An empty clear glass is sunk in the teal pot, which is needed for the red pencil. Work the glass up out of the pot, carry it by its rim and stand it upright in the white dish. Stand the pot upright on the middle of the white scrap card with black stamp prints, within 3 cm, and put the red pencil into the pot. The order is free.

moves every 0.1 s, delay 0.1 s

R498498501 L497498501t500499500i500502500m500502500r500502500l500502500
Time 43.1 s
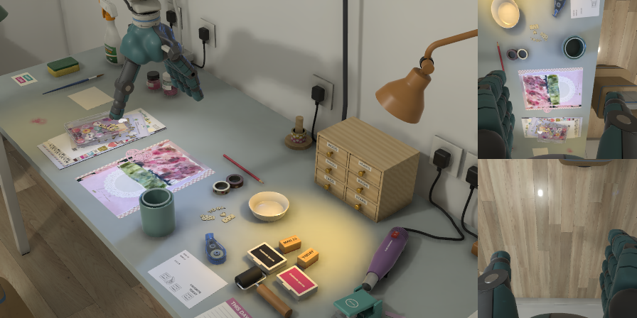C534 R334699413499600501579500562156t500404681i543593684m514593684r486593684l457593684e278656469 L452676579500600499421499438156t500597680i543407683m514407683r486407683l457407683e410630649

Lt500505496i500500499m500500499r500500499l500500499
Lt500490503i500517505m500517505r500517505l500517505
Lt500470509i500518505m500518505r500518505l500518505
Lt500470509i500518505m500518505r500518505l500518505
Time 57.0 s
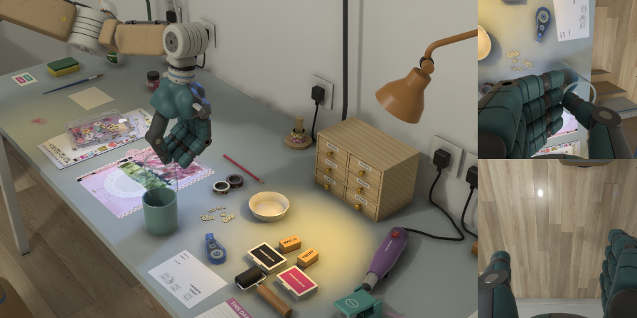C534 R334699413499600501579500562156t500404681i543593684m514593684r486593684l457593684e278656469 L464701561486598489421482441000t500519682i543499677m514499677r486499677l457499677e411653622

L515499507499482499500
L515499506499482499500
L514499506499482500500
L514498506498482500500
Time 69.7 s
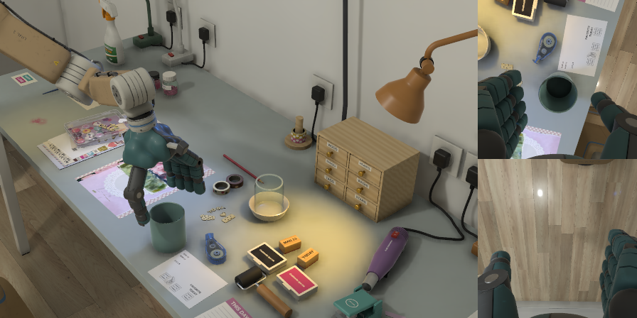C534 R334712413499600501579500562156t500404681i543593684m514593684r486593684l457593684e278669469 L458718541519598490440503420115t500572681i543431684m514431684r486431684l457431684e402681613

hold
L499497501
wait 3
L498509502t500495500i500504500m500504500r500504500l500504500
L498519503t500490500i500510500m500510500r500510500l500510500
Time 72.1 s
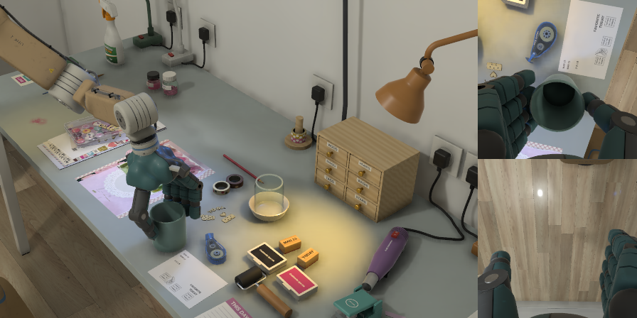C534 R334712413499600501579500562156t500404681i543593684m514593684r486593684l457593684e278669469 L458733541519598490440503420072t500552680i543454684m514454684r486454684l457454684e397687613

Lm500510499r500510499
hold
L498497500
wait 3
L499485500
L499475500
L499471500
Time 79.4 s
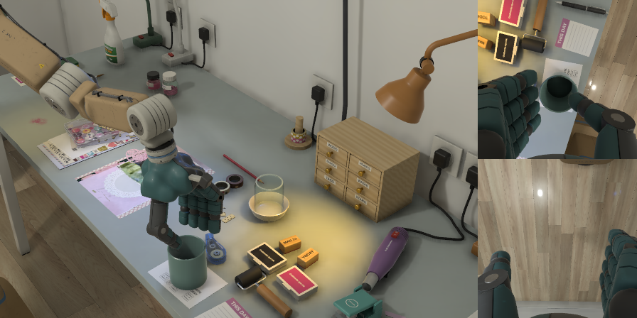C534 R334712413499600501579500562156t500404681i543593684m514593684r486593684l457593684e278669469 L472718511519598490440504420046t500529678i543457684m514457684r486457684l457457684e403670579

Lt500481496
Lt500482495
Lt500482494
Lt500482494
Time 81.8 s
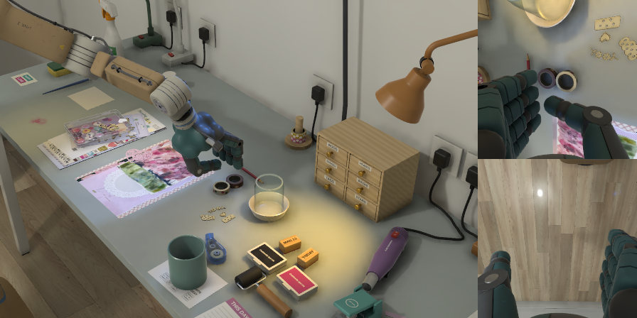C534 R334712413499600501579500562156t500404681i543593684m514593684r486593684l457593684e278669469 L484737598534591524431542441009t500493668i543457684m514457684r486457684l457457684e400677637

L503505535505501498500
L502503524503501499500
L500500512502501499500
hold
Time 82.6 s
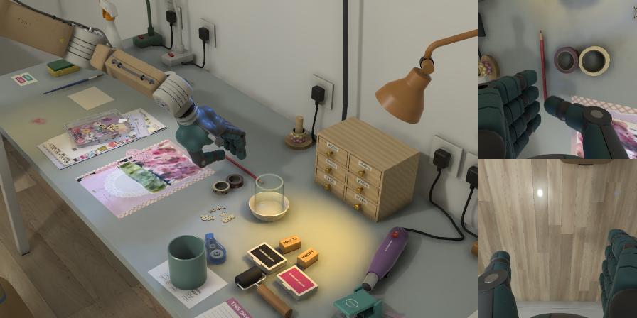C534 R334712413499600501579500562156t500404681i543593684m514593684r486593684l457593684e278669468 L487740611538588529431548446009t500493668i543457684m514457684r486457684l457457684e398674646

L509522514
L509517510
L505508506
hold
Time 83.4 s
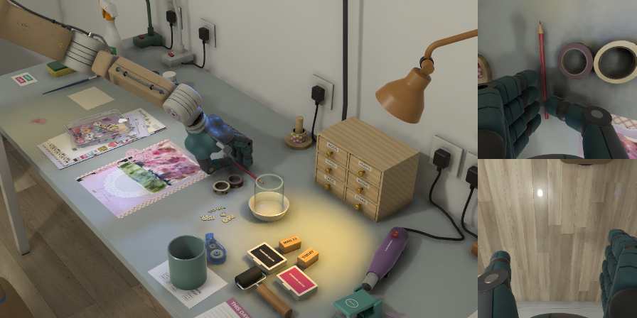C534 R334712413499600501579500562156t500404681i543593684m514593684r486593684l457593684e278669468 L491749617537588529431547446009t500493668i543457684m514457684r486457684l457457684e397677644

L501500501
L501501502
L500501502
L500501502
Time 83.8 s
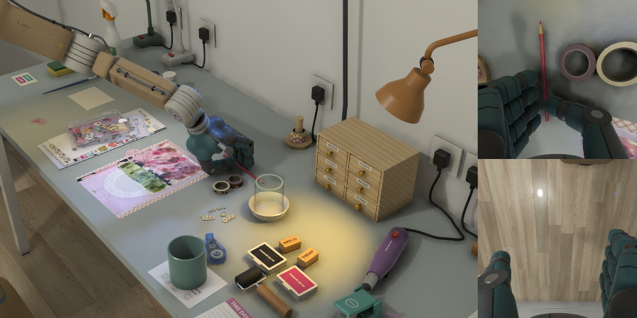C534 R334712413499600501579500562156t500404681i543593684m514593684r486593684l457593684e278669468 L492751617537588529431547445009t500493668i543457684m514457684r486457684l457457684e397677643

L501501503
L501501503
L501501502
L501502502
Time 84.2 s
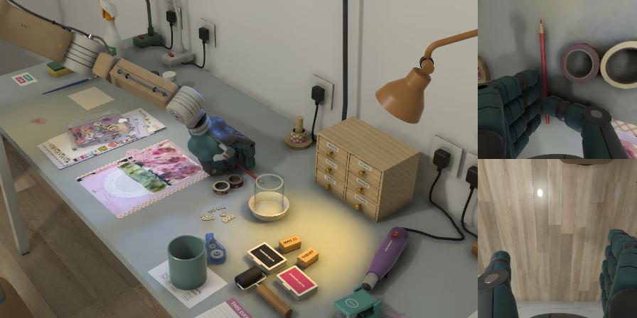C534 R334712413499600501579500562156t500404681i543593684m514593684r486593684l457593684e278669468 L493751618537588529431547446008t500491667i543457684m514457684r486457684l457457684e397677642

L498498500t500502502
Lt500504503
Lt500505504
hold
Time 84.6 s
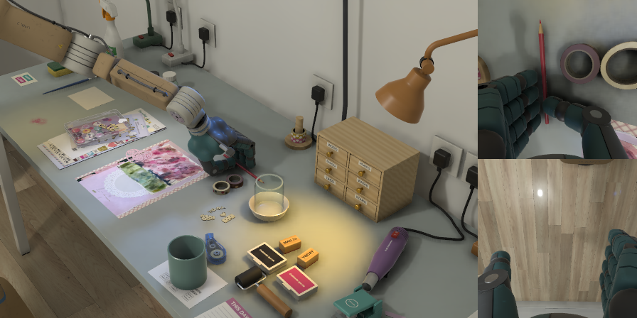C534 R334712413499600501579500562156t500404681i543593684m514593684r486593684l457593684e278669469 L493751618537588529431548446008t500491667i543457684m514457684r486457684l457457684e397677642

hold
Lt500505503
hold
Lt500504502i500504500m500504500r500504500l500504500
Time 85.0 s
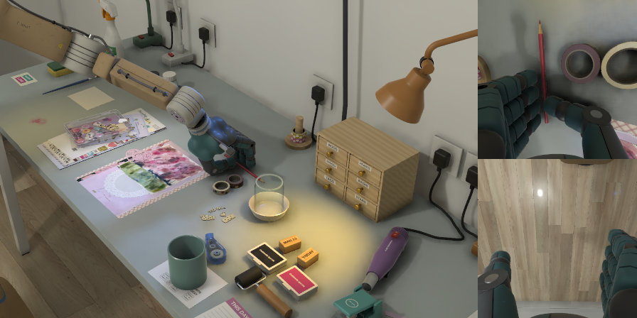C534 R334712413499600501579500562156t500404681i543593684m514593684r486593684l457593684e278669468 L493751618538588529431548446007t500492668i543459684m514459684r486459684l457459684e397677642

Li500502500m500502500r500502500l500502500
Li500502500m500502500r500502500l500502500
Li500502500m500502500r500502500l500502500
hold
Li500502500m500502500r500502500l500502500
Li500502500m500502500r500502500l500502500
Li500502500m500502500r500502500l500502500
Li500502500m500502500r500502500l500502500
Li500502500m500502500r500502500l500502500
Li500502500m500502500r500502500l500502500
Lt500504503i500502500m500502500r500502500l500502500
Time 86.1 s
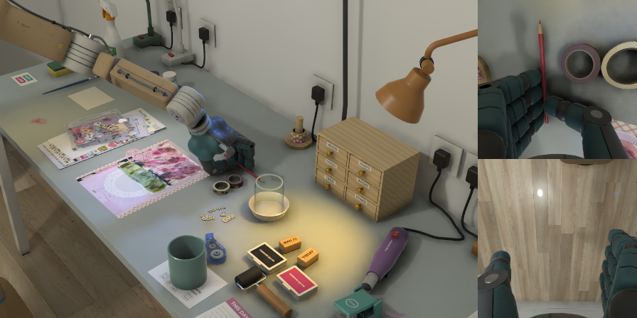C534 R334712413499600501579500562156t500404681i543593684m514593684r486593684l457593684e278669468 L493751618538588529431548446003t500492668i543463684m514463684r486463684l457463684e397677642

Li500502500m500502500r500502500l500502500
Li500502500m500502500r500502500l500502500
Li500502500m500502500r500502500l500502500
Li500503500m500503500r500503500l500503500
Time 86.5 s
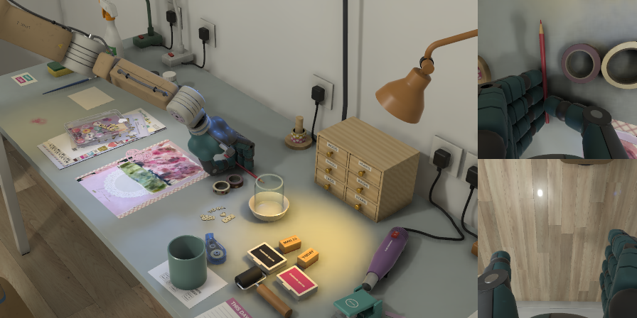C534 R334712413499600501579500562156t500404681i543593684m514593684r486593684l457593684e278669468 L493751618538588529431548446001t500492668i543466684m514466684r486466684l457466684e397677642

hold
Li500502500m500502500r500502500l500502500
Li500503500m500503500r500503500l500503500
hold
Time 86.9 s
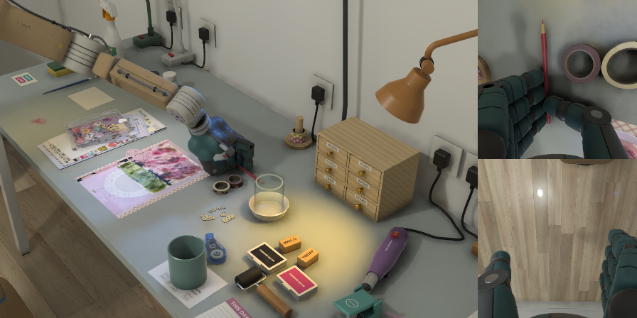C534 R334712413499600501579500562156t500404681i543593684m514593684r486593684l457593684e278669468 L493751618538588529431548446000t500492668i543468684m514468684r486468684l457468684e397677642

Lt500504502i500503500m500503500r500503500l500503500
Li500503500m500503500r500503500l500503500
hold
Lt500503502
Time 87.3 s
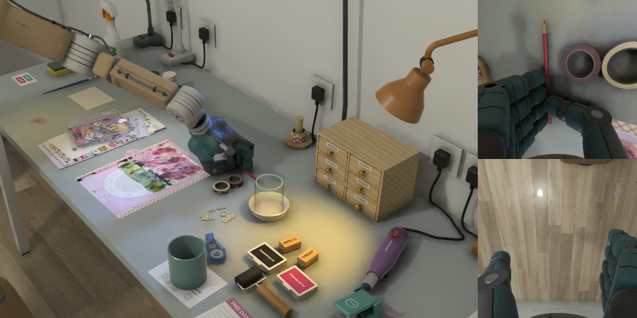C534 R334712413499600501579500562156t500404681i543593684m514593684r486593684l457593684e278669468 L493751618538588529431548446000t500493668i543470684m514470684r486470684l457470684e397677642

Lt500502502i500503500m500503500r500503500l500503500
Lt500501502
Lt500500501i500504499m500504499r500504499l500504499
L497496500i500504499m500504499r500504499l500504499
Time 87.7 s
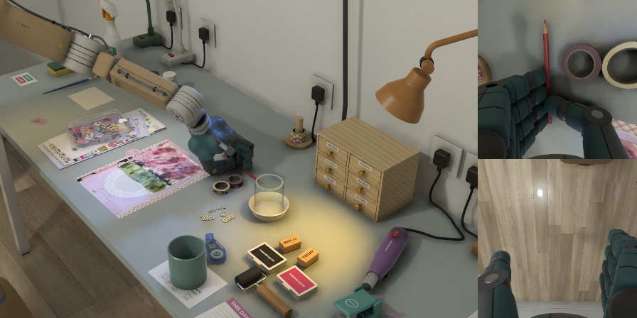C534 R334712413499600501579500562156t500404681i543593684m514593684r486593684l457593684e278669468 L493751618538588529431548446000t500493669i543471684m514471684r486471684l457471684e397677642

L497491499i500504499m500504499r500504499l500504499
L495482497500499500500i500504499m500504499r500504499l500504499
L492474495i500504499m500504499r500504499l500504499
L490471494
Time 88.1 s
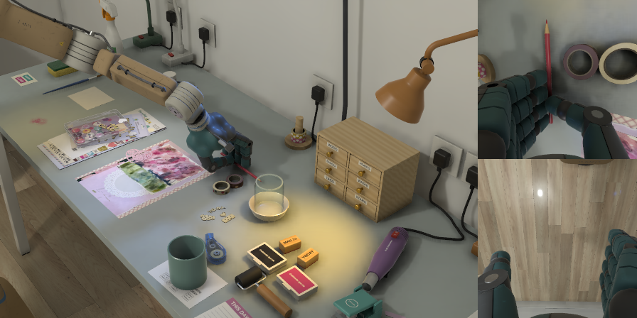C534 R334712413499600501579500562156t500404681i543593684m514593684r486593684l457593684e278669468 L491745616538588530431548445000t500495670i543474684m514474684r486474684l457474684e398675645

L491473495
L494482497
Lt500498499
hold
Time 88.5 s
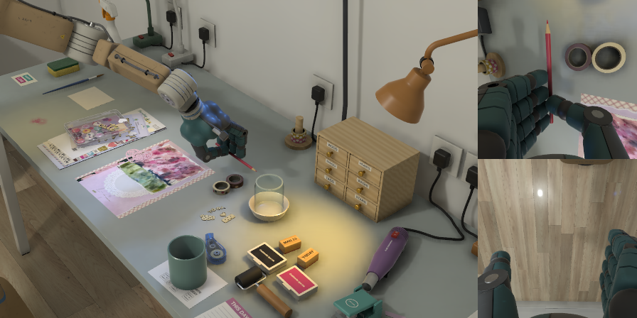C534 R334712413499600501579500562156t500404681i543593684m514593684r486593684l457593684e278669468 L489738615538588530431548445000t500495671i543475683m514475683r486475683l457475683e399672648

hold
L496484488503503500500
L493470475507506500500
L490464464508506500500
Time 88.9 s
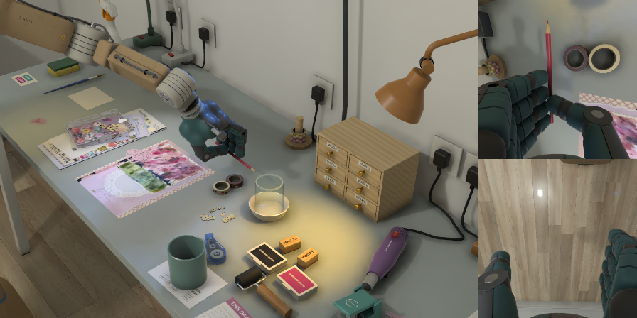C534 R334712413499600500579501562156t500404681i543593684m514593684r486593684l457593684e278669468 L488734612538587531430549449000t500496671i543475683m514475683r486475683l457475683e399672647

L489467460508506501500
L490472463510507501500
L491478468512508501500
L492482472513510501500
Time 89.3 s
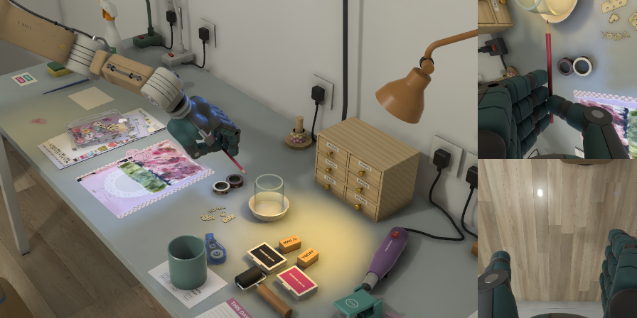C534 R334712413499600501579500562156t500404681i543593684m514593684r486593684l457593684e278669468 L484722596541583539425555463000t500496671i543475683m514475683r486475683l457475683e402676635

L492484474514511500500
L492485474515511500500
L491484472515511500500
L491483469515511500500
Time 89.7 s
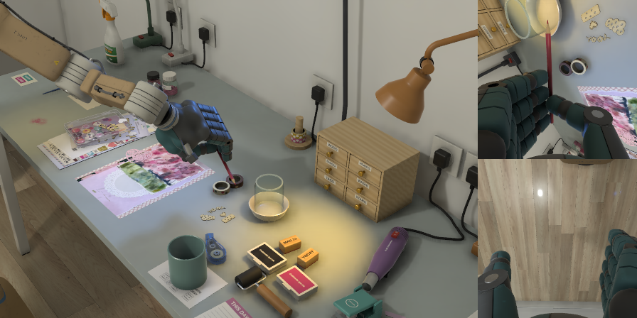C534 R334712413499600500579501562156t500404681i543593684m514593684r486593684l457593684e278669469 L481714583549572549420560492000t500496671i543475683m514475683r486475683l457475683e399685616

L490483467515511500500
L490483466515511501500
L490484467515511501500
L490485468515512500500
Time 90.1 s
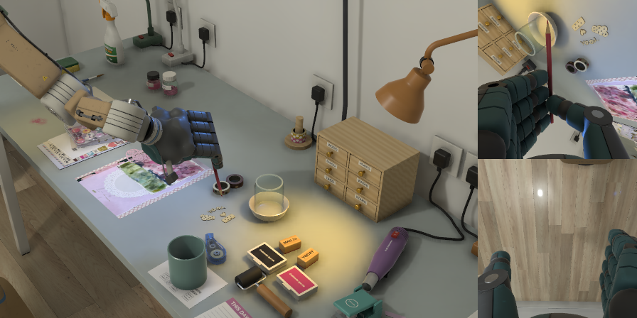C534 R334712413499600500579500562156t500404681i543593684m514593684r486593684l457593684e278669469 L478708570556563554420558515000t500496671i543475683m514475683r486475683l457475683e395688602

L491487470515512500500
L491489474515511500500
L492489476514511500500
L492491476514511500500
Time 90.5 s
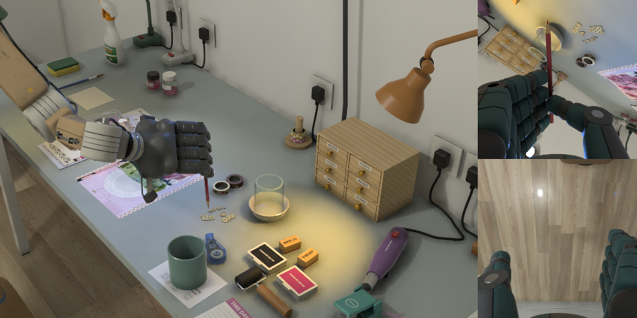C534 R334712413499600501579500562156t500404681i543593684m514593684r486593684l457593684e278669469 L474703556566549556425550544000t500496671i543475683m514475683r486475683l457475683e386692586

L492491474513511500500
L490490465511509500500
L488490458509507500500
L488496460508507500500
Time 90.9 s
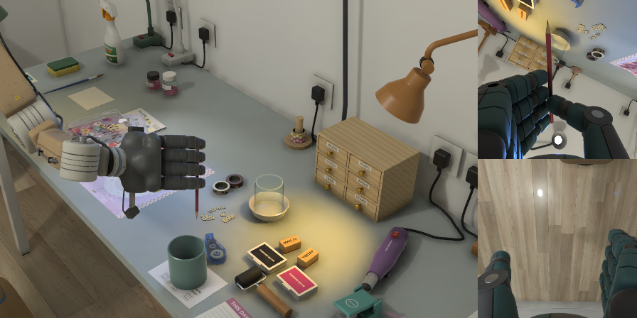C534 R334712413499600500579501562156t500404681i543593684m514593684r486593684l457593684e278669469 L471699541574540555433540562000t500496671i543475683m514475683r486475683l457475683e379692574

L491501471508507500500
L495502486
L498499497
hold
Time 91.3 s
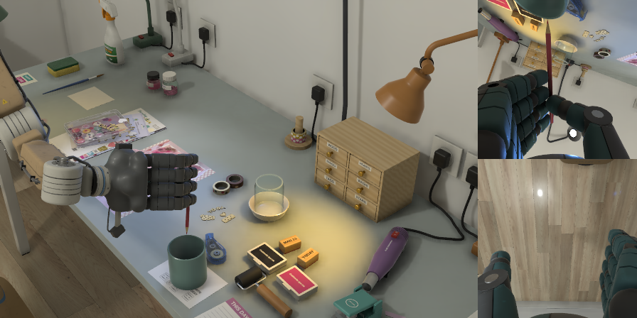C534 R334712413499600501579500562156t500404681i543593684m514593684r486593684l457593684e278669469 L468699533577536553436536569000t500496671i543475683m514475683r486475683l457475683e375691569

hold
hold
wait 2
L499499502
hold
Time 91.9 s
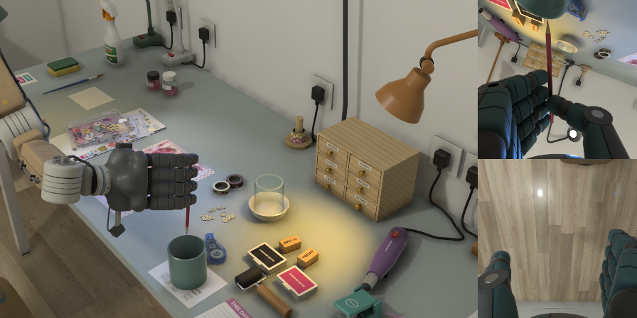C534 R334712413499600501579500562156t500404681i543593684m514593684r486593684l457593684e278669469 L468700533577536553437536569000t500496671i543475683m514475683r486475683l457475683e375692569

hold
hold
L498509495
L498520488
L497525485
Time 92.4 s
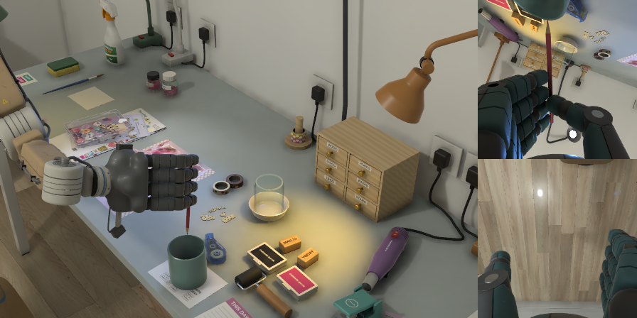C534 R334712413499600501579500562156t500404681i543593684m514593684r486593684l457593684e278669469 L469702532577536553436536568000t500496671i543475683m514475683r486475683l457475683e375691568

L497525485
L497524486
L496522488
L497517491
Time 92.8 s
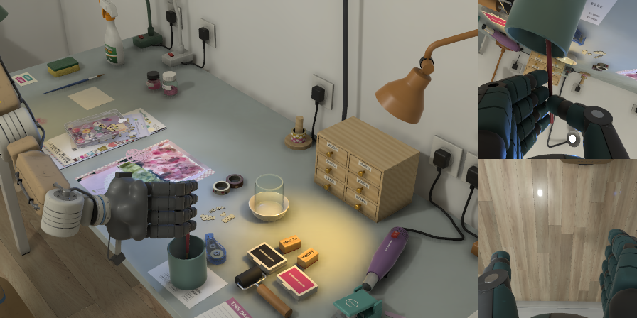C534 R334712413499600500579500562156t500404681i543593684m514593684r486593684l457593684e278669469 L468715524577535553436536568000t500496671i543475683m514475683r486475683l457475683e373687561

L498513493
L498510494
L497510495
hold
